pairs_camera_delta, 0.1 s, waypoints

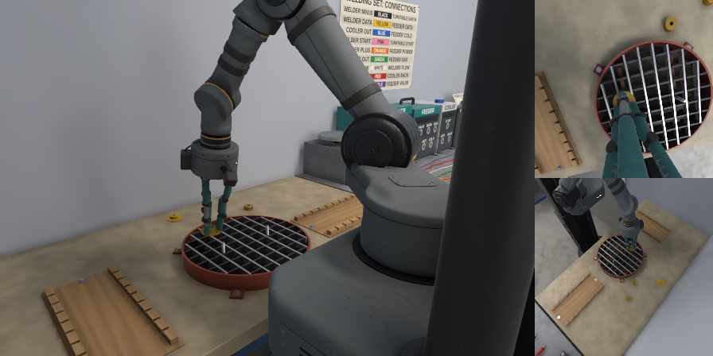R -131 108 837, -11 90 42, 33 -36 87, 23. Base. Camera 440, -1 -95 -30

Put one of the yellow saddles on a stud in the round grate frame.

position x=+31 y=+15 z=-24 rotation rx=-0.5 ry=+0.2 rz=-0.4 grip=-22 | base forward=+0 left=+0 turn_left=+0.0
